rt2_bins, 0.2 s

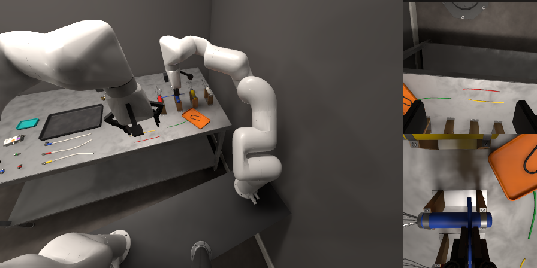R 666 -159 140, 0 1 -100, -99 10 0, 3. L 318 42 291, 0 0 -100, 0 100 0, 89. Camera -34 -29 647, 55 -23 -81, -39 -92 0

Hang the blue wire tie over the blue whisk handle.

0 137 111 127 128 128 128 254 128 128 128 128 128 128 0
